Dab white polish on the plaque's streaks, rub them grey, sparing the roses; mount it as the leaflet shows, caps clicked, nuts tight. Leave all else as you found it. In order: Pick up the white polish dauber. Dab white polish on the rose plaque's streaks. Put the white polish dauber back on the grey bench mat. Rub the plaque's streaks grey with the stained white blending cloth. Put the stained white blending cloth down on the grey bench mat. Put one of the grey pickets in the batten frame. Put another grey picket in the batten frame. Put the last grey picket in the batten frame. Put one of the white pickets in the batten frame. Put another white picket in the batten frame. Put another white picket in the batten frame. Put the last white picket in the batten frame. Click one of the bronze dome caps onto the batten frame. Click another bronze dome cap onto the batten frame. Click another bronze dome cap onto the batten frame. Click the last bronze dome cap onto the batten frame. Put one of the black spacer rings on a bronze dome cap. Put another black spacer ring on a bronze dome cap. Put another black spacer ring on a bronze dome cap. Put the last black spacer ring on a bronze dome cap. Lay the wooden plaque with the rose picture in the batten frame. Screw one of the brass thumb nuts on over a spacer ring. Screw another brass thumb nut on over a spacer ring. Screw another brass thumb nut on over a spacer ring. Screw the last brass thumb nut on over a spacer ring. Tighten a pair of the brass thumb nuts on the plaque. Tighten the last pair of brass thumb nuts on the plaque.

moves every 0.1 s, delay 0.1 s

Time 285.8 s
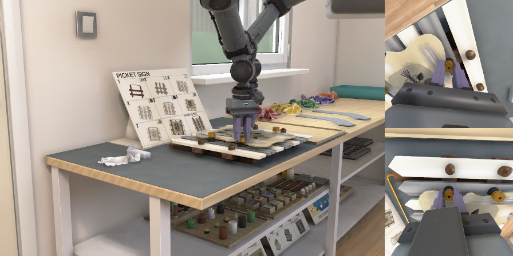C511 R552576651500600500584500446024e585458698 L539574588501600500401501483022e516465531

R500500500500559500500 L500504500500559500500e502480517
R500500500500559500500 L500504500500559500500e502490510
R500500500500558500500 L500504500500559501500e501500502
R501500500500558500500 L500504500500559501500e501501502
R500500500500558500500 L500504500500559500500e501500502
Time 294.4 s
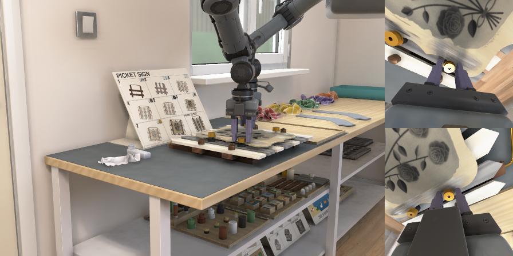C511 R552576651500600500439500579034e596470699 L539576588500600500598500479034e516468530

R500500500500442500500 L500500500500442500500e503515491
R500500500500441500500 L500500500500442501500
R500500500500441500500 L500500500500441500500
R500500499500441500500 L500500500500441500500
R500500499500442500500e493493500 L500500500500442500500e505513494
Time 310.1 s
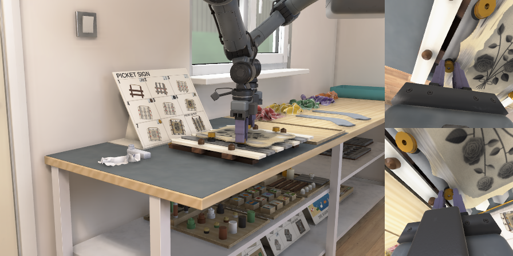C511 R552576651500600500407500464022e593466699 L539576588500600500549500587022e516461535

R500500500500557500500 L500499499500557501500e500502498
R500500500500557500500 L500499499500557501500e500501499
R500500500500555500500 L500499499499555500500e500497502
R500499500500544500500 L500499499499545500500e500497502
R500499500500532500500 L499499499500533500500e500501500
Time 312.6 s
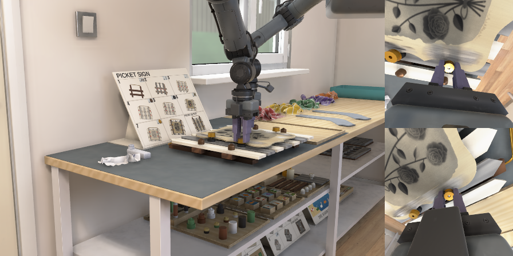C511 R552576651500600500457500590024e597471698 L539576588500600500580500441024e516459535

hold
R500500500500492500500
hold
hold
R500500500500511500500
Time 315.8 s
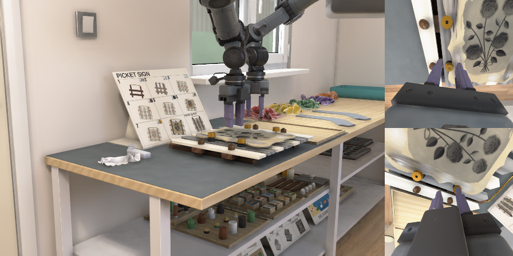C511 R558564646500600500400500500034e597465701 L533564593500600501573499568034e515464529

R509498494500446500500 L492498506499446500500e502501504
R507499494500447500500 L492498506499447500500e501496507
R508499493500447500500 L492498507500447500500e501498506
R508499493500446500500 L491499507500446500500e501498504
R508499493500446500500 L492499507500446500500e502501505
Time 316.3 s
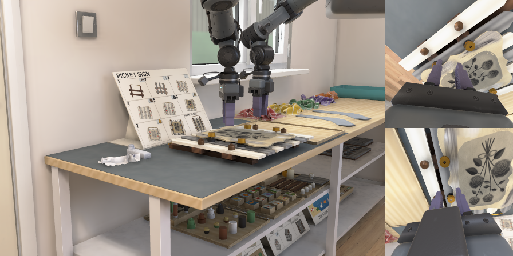C511 R562563643500600500448500415034e596464701 L528563597500600500479500598034e516466530

R508499494500446500500 L492499507500446500500e502500505
R509499494500446500500 L492500507500447500500e502500505
R509500493500447500500 L492500507500447500500e502498507
R508501493500447500500 L492500506500446500500e503503507
R507500493500446500500 L491500506500446500500e503502507
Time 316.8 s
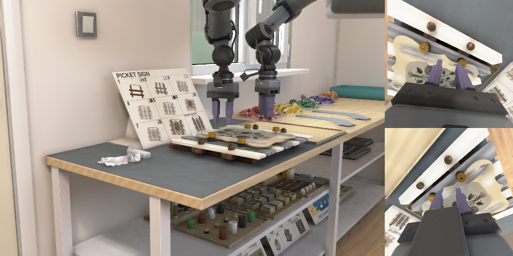C511 R567563639500600500546500411034e595463700 L524563601500600500406500533034e517466533

R508501493500446500500 L492501507500447500500e504504506
R508501494500446500500 L492501507500446500500e503502506
R509502494500446499500 L493502506500446500500e503502506
R508502493500447499500 L491502507500448500500
R508503493500452500500 L491503507500452500500
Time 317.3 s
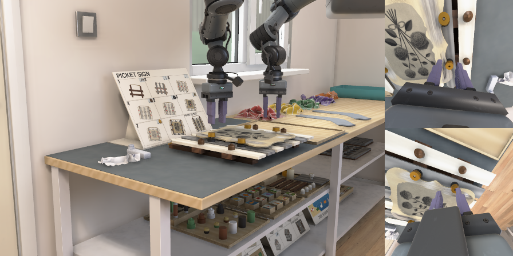C511 R572564635500600500600500494034e592463700 L519564604500600500423500436034e519467537

R509505493500459500500 L492505507500458500500
R508508494500473500500 L494509505500473500500
R504511496500487500500 L496511503500487500500
R502509499500495500500 L498509502500495500500
R501505500 L499505501
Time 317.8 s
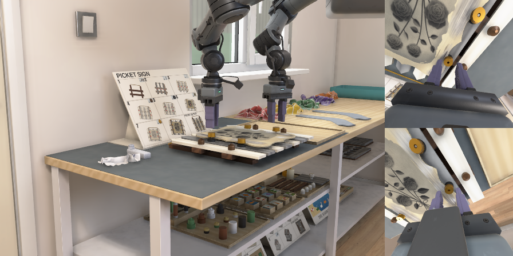C511 R575568632500600501589500546034e591466698 L516568607500600500467500405034e522473539

R500502500 L499502500
R500502500 L500501500
R500501500 L500501500
hold
hold
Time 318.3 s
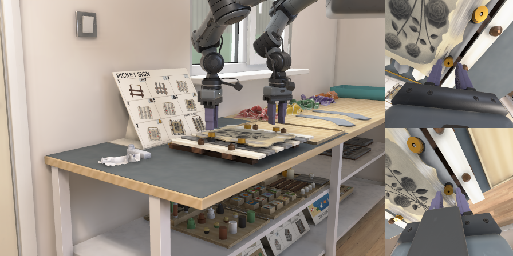C511 R575569632500600500588500547034e591467698 L516569607500600500468500405034e523474540

R500506499 L500506500
R500512499499500500478 L500513500500500501478
R500515499 L501515500
R500514500500503500500 L501513501500502500500
R500508500500515500500e499503498 L500508501500515500500
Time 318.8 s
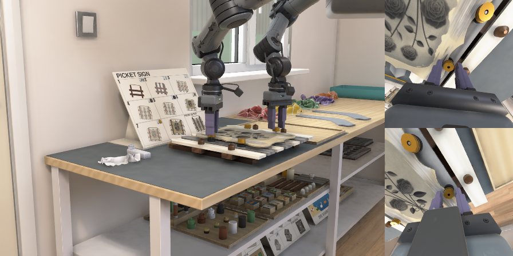C511 R575574632500600500589500546027e591469697 L516574607500600500467500406033e525476541

R500503500500529500500 L500503500500530500500
R500503500500544500500 L500502500500544500500e497489504
R500503500500554500500 L500502500500554500500
R500503500500559500500 L500502500500558500500e497483507
R500503500500559500500 L500502500500559500500
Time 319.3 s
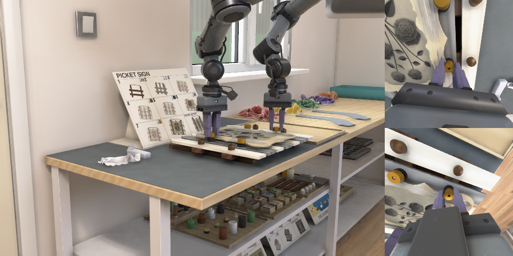C511 R575575632500600500597500475024e593471697 L516575607500600500412500452024e524472543

R500503500500559500500 L500502500500559500500
R500503500500559500500 L500502500500559500500e500483509
R501503500500560500500 L500502500500559500500e501487509
R501503500500559500500 L500502500500559500500e501496504
R501503500500559499500 L500502500500559500500e501500501
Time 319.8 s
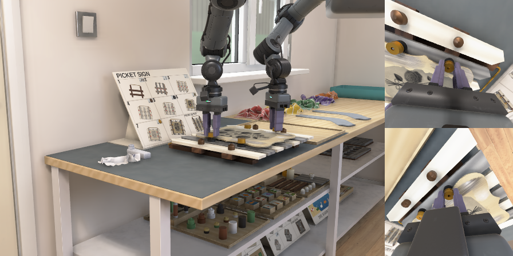C511 R575575632500600500520500402024e597474697 L516575607500600500418500558024e523463547

R501503500500559499500 L500502500500559500500e501500501
R501503500500559500500 L500502500500559500500e501502501
R501503499500559500500 L500502500500559500500e501502500
R501503499500559499500 L500502500500559500500e500500499
R501503499500560499500e503504499 L500502500500559500500e500501500
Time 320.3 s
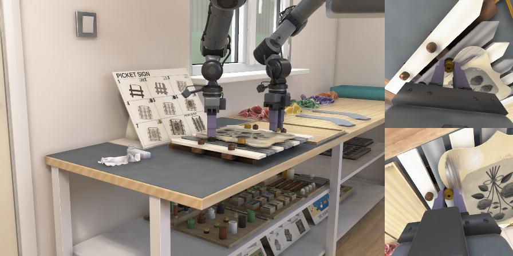C511 R575575632500600500421500439024e600476697 L516575607500600500516500599024e523463548

R500503499500560500500 L500502500500559500500e501501500
R500503499500559500500 L500502500500559500500e501502500
R500503499500559500500 L500502500500559500500e500502500
R500503499500559500500 L500502500500559500500e500500501
R500503499499559500500 L500502500500559500500e501501500
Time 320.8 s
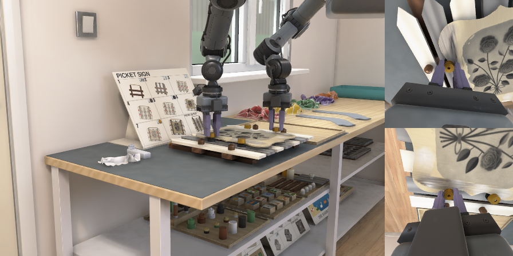C511 R575575632500600500411500545024e602479697 L516575607500600500596500529024e523463547

R500503499499559500500 L500502500500559500500e501502500
R500503499500559499500 L500502500500559500500e501500501
R500503499500558499510 L500502500500558500510e501501501
R500503499500550500500 L500502500500550500500e501503500
R499503500500536500500 L500502500500536500500
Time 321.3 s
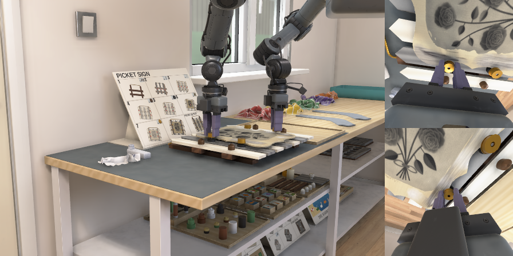C511 R575575632500600500498500600024e605481696 L516575607500600500570500429024e523462548

R499503500499507500500 L500502500500506500500
R499503500500478500500 L501502499500477500500
R500502499500457500500 L501501499500457500500
R500499499500446501500 L499500500500447500500
R500499501500442501500e495494503 L499500501500443500500
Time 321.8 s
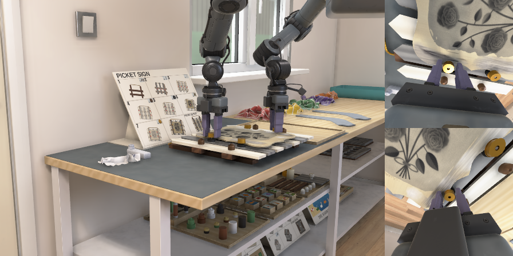C511 R575576632500600500473500596034e605481696 L516576607500600500586500449034e523466546

R500500500500441500500 L500500500500441500500
R500500500500441500500 L500500499500441500500
R500500500500442500500 L500500499500442500500
R500500500500442500500 L501500501500442500500
R500500500500441500500e493494501 L500500501500442500500
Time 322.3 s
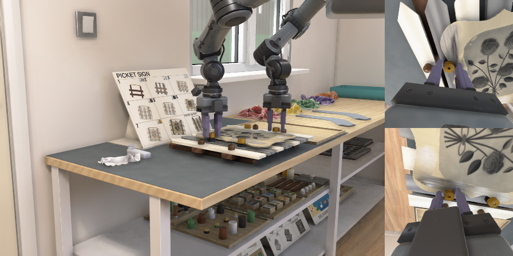C511 R575576632500600500402500518034e603479696 L516576607500600500584500555034e525475542

R500500500500441500500 L500501500500442500500
R500500500500442500500 L500501499500442500500
R501500500500442500500 L500500500500441500500
R500500499499441500500e494494501 L500500500500441500500
R500500500499441500500 L500500500500442500500
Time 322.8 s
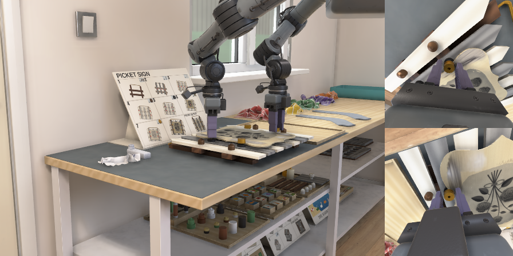C511 R575576632500600500441500419034e600477697 L516575607500600500486500599034e528482539

R500500500500442501500 L500501500499442500500
R500500500500442501500 L500501500500442500500
R500500500500442500500 L501500501500442500500
R500500500500441500500e492494500 L500500500500441500500
R499500501500441500500 L500500500500441500500
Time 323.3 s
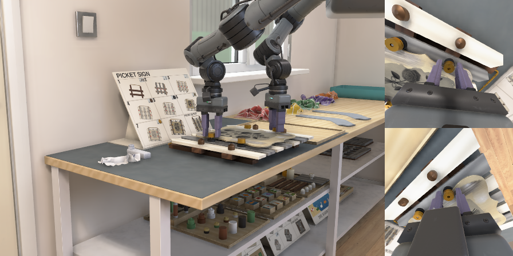C511 R575576632500600500547500412034e597474697 L516576607500600500405500531034e532489538

R500500500500442500500 L500500500500442500500
R500500499499442500500 L500500500500442500500
R500500500499441500500e493493500 L500500500500442500500e507508500
R500500501500443500478 L500500500500443500478
R500500500500452501500 L500500500500451500500
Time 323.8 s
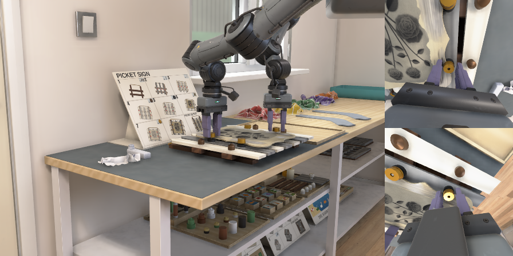C511 R575576632500600499600500504034e593471697 L516575607500600500430500429034e536495538

R501500500500463500500 L501501499500463500500
R501500500500479500500 L501501500500480500500
L499500501500493500500
hold
hold
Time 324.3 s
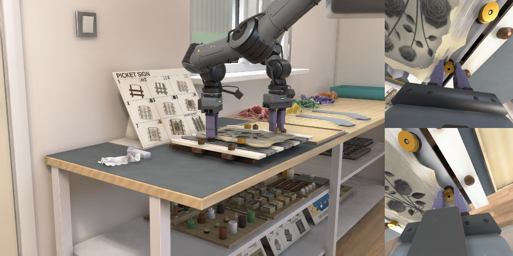C511 R575576632500600500588500548025e591470697 L516576607500600500470500405026e539498538

hold
hold
hold
R500500501500515500500 L499500500500514501500
R500500501500531500500 L499500500500530501500
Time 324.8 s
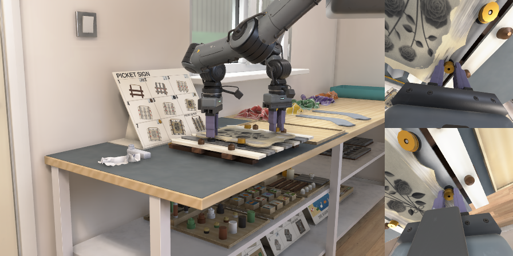C511 R575576632500600499589500545024e591470697 L516576607500600500467500406026e539497538

R500500501500544500500e503502500 L499500500500542500500
R500500501500553499500 L499500500500550500500
R500500501500558499500 L499500500500554500500
R500500501500559500500 L499500501500555500500
R501500501500558500500 L500500501500555500500
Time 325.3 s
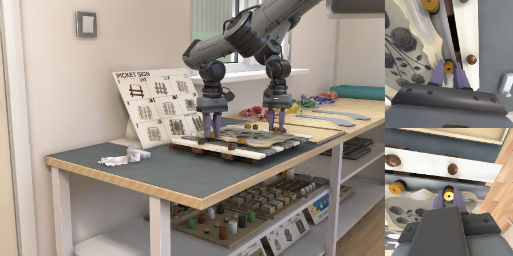C511 R575576632500600499589500454024e594472697 L516576607500600500406500465026e535493538

R501500501500558499500 L500500501500555501500
R501500501500558499500 L500500501500555501500
R501500501500558499500e503503499 L500500501500554500500
R501500500500558499500 L500500501500554500500
R501500500500559499500 L501500501500554500500
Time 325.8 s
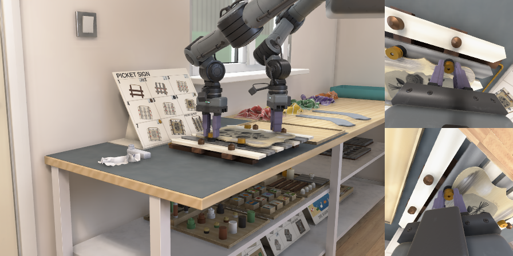C511 R575576632500600499498499400024e598474697 L516576607500600500423500563026e531488539

R501500500500559499500 L501500501500554500500
R501500500500558500500 L501500501500555500500
R501500499500558500500e503503499 L501500500500555500500
R501500499500559499500 L501500500500554500500
R501500499500558499500 L501500500500554500500
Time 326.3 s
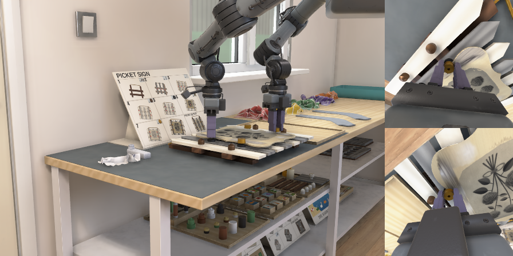C511 R575576632500600500409500458024e601477697 L516576607500600500516500599026e527482540

R501500499500558500500 L501500500500555500500
R500500499500558500500 L501500500500554500500
R500500499499559500500e503503499 L501500500500554500500
R500500499499559500500 L501500499500554500500
R500500499500558500500 L501500499500555500500
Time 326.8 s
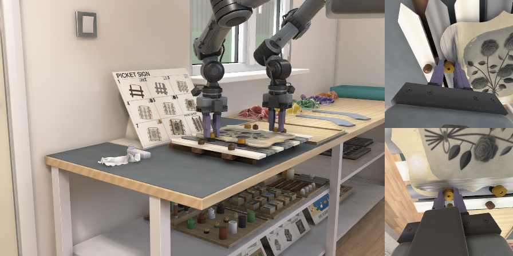C511 R575576632500600500422500563024e603479696 L516576608500600500593500536026e525475542

R499500499500558500500 L500500499499555500500
R499500499500557500510 L500500499499552500510e499481510
R499500500500549500500 L500500499500545500508
R499500500499535500500 L500500499500532501500
R499500500500507500500 L499499499500504501500
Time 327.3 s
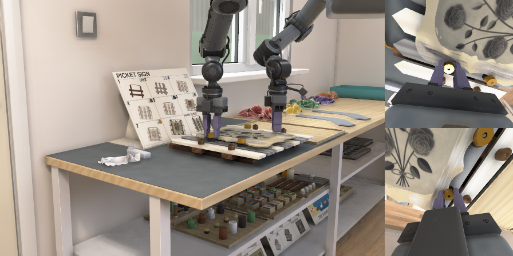C511 R575576632500600500511500599024e606482696 L516576607500600500584500446028e523466546

R499500500500478500500e496496501 L499499501500476500500
R500500500500457500500 L499500500500456500500
R501500501500447500500 L500500500500446500500
R501500500499443500500 L500500500500443500500
R500500499499442500500 L500500500500442500500
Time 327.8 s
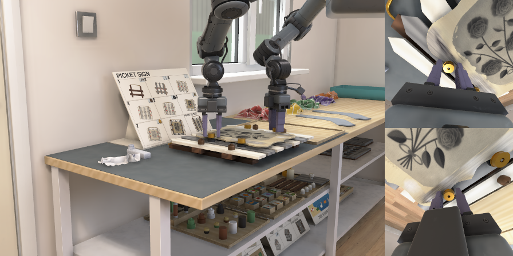C511 R575576632500600500452500588034e605481696 L516576607500600500600500507034e524470544

R499500500500443501500e493495501 L500500500500441500500
R500500500500443501500 L500500499500441500500
R500500500500442500500 L500500500500441500500
R501500500500442500500 L500500500500442500500
R500500500500442501500 L500501500500442500500
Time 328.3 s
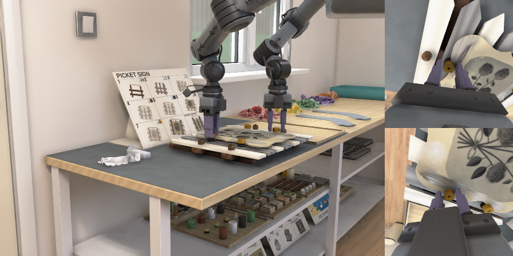C511 R575576632500600500400500497034e602478697 L516576607500600500537500593034e526478541

R500500500500443500500e493494501 L500501500500442500500
R500499500500443500500 L501500500500442500500
R499499500500443500500 L500499500500442500500
R501500500500442500500 L500500500500441500500
R500500500500442500500 L500501500500441500500
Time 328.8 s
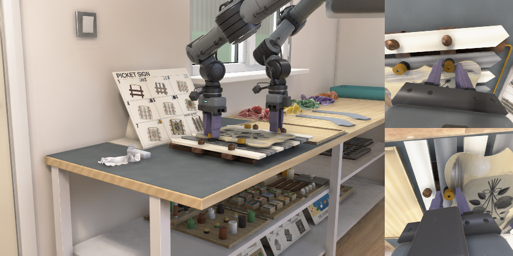C511 R575576632500600500457500410034e599476697 L516575607500600500433500574034e529485539

R500500500500443500500e493495501 L500500500500442500500
R500500500499443500500 L500500500500442500500
R499500500499442501500 L500500500500441500500
R500500500500442501500e493494500 L501500501500441500500
R501500500500443500500 L500500501500442500500
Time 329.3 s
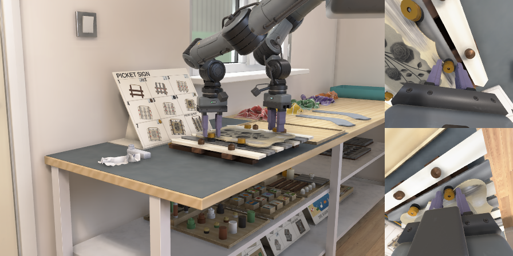C511 R575576632500600500561500421034e596474697 L516576607500600500404500471034e534492538

R500500500500443500500 L500500500500442500500
R500500500500442500500 L500500500500442500500
R500500500500444500478 L500501500500443500478
R499499500500452500500 L500500500500451500500
R500500500500463500500e494494501 L500500500500463500500
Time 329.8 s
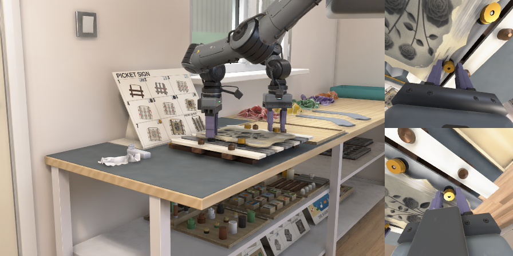C511 R575576632500600500599500515034e593471697 L516576607500600500481500402034e539498538

R500500500500480500500 L500500500500480500500
R500500500500494500500 L500500500500493500500
L500501500
hold
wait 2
R500501501500515500500 L500501500500515500500
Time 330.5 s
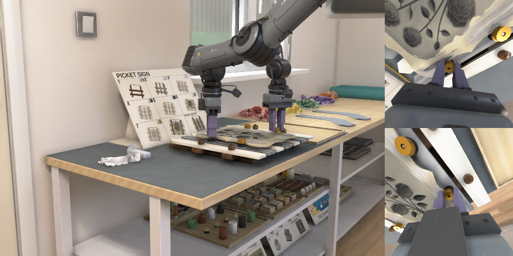C511 R575575632500600500591500540024e591469697 L516575607500600500508500400022e542500538

R500501501500531500500 L500501500500532500500
R500501501500545500500 L500501500500545501500
R500501501500554500500 L500501500500554500500
R500501501500558500500 L500501500500557500500
R501501501500559500500e505504500 L500501500500557500500
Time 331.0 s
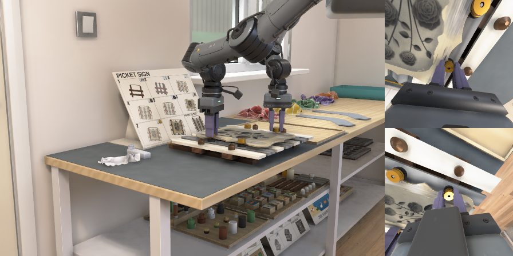C511 R575575632500600500598500479024e594471697 L516575607500600500447500415022e538496538

R501501501500559500500 L500501500500558500500
R501501501500559499500 L500501500500558500500
R501501501500559499500 L500501501500558500500
R501501500500559500500 L500501501500558500500
R501501500500559500500 L500501501500558500500
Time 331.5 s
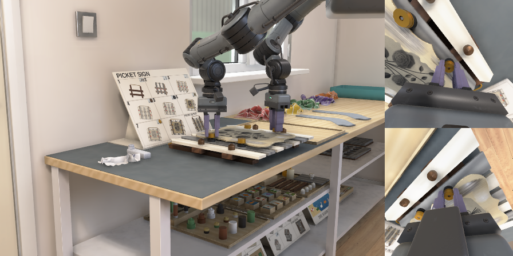C511 R575575632500600500524500403024e597474697 L516575607500600500400500509022e533491538

R501501500500559500500e504503500 L500501501500558501500
R501501500500559500500 L500501501500558500500
R501501500500559499500 L500501501500558500500
R501501500500559499500 L500501501500558500500e492485503
R501501500500558500500 L500501501500557501500
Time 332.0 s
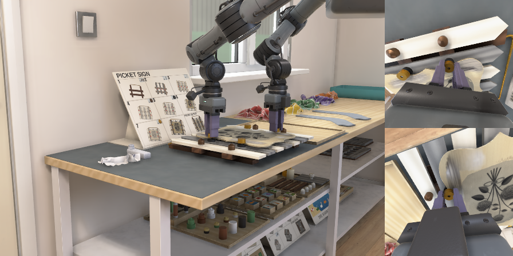C511 R575575632500600500423500437024e600477697 L516575607500600500464500593022e529484539

R501501500500558500500 L500501501500558501500
R501501500500559500500e504503499 L500501501500558500500
R500501500500559500500 L500501501500558500500
R500501500500558500500 L500501501500558500500
R500501500500558500500 L500501501500558500500
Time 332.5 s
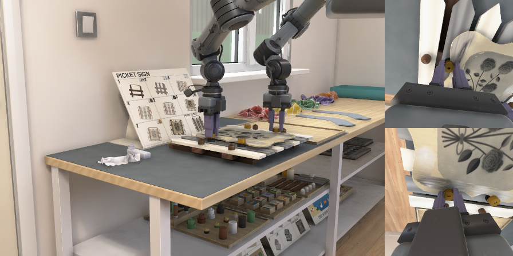C511 R575576632500600500409500542024e603479697 L516576607500600500567500574022e525476542

R500501500500559500500 L500501501500558500500
R500501500500559500500e504503499 L500501501500558500500
R500501500500557500510 L500501501500556500512
R500501500500548500500 L500501501500548500500
R500501500500534500500 L500501501500534500500
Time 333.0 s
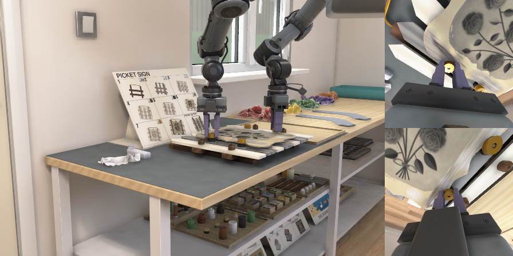C511 R575576632500600500497500600024e606481696 L516576607500600500597500474022e524468545

R500501500500506500500 L500501501500506500500
R500501500499477500500 L500501500500477500500
R500500500499457500500 L500500500500457500500
R500499500500446500500e493495502 L500500500500446500500
R500499500500442500500 L501500500500442500500
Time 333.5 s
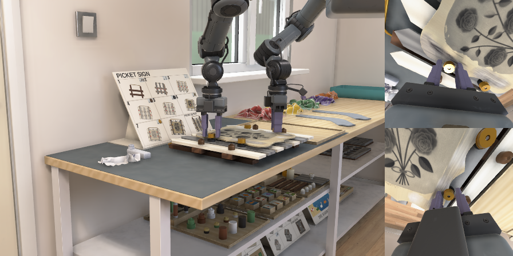C511 R575576632500600499490501599034e606481696 L516576607500600500598500481034e524469545

R500500500500442500500 L500500500500442501500
R500500500500442500500 L500500500500442501500
R500500500500442501500e494494501 L501500500501441500500
R500500500500441501500 L500500500500441500500
R500500500500441500500 L500500500500442500500
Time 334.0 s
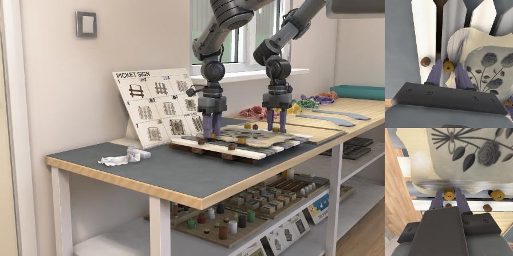C511 R575576632500600500407500535034e603479697 L516576607500600500561500580034e525477541

R500500500500442500500 L500500501500442500500
R500500500500442500500 L500500499500441500500
R500500500500441500500e493494501 L500500500500442500500
R500500500500441500500 L500501500500442500500
R499500500500442500500 L500501501500441500500
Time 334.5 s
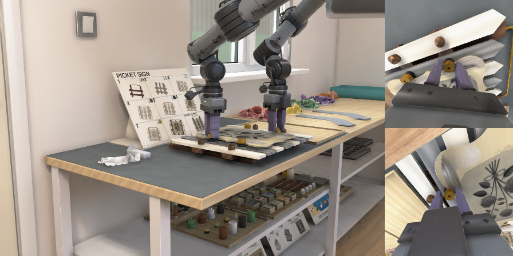C511 R575576632500600500427500431034e600477697 L516576607500600500455500589034e529485539

R501500500500442500500 L501500500500441500500
R500500500499442500500 L500500500500442500500
R500500500499441500500e493493501 L500500500500442500500
R499500500500441501500 L500500500500442500500
R500500500500442501500 L500500500500442500500
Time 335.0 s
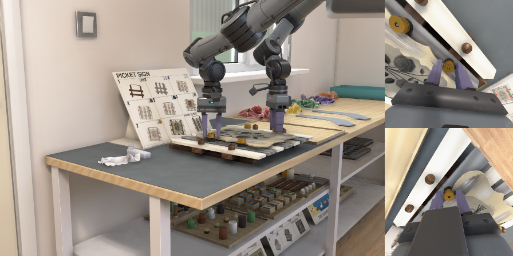C511 R575576632501600500530499405034e597474697 L516576607500600500400500498034e533491538

R501500500500442500500 L501500500500441500500
R500500500500441500500 L501500500500441500500
R500500500500441500500e492493500 L500500500500442500500
R500500500500444500478 L499501500500444500478
R500500500500452500500 L499501500500451500500
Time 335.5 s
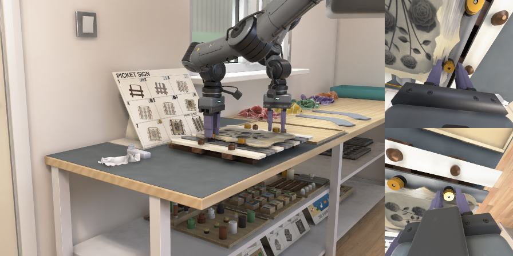C511 R575576632500600500599500485034e593471697 L516575607500600500458500409034e539497538

R500500500500463500500 L500500500500463500500
R500499500500479500500 L501499500500480501500
R500500500 L500500500500493501500
hold
hold
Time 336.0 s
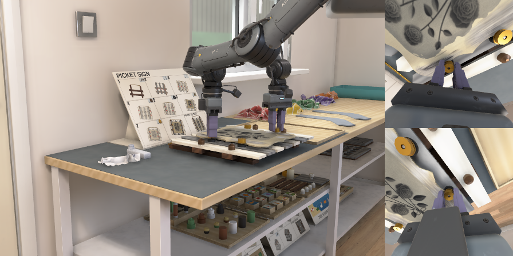C511 R575576632500600500591500541024e591470697 L516576607499600500514500401023e542500538

hold
hold
R500500500500515500500 L500500501500515500500
R500500500500531500500 L500500501500532500500
R500500500500544500500 L500500501500545500500
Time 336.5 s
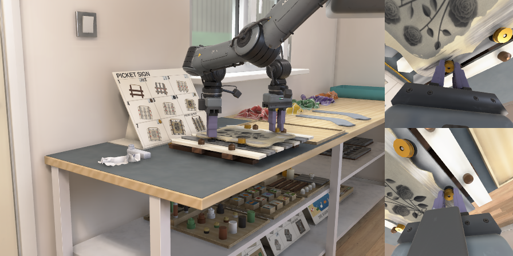C511 R575576632500600500595500532024e592470697 L516576607499600500505500400022e542500538

R500500500500553500500e504504500 L500500501500554500500
R500500500499558500500 L500500501500558500500
R500500500499559500500 L500500501500559500500
R500500500500558499500 L500500501500559500500
R500500500500558499500 L500500500500558500500
